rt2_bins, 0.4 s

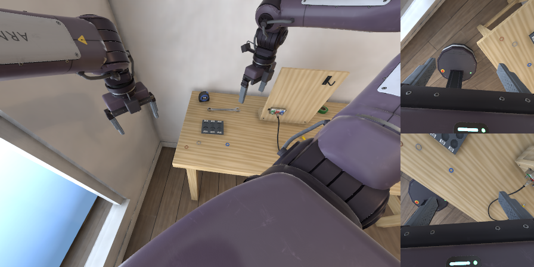R 380 -512 299, 0 0 -100, 0 -100 0, 110. L 504 -91 304, 0 0 -100, 0 -100 0, 110. Camera 115 -50 666, 49 -37 -79, -61 -80 0

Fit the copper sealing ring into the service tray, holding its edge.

0 128 128 122 128 128 128 0 128 128 121 128 128 128 0
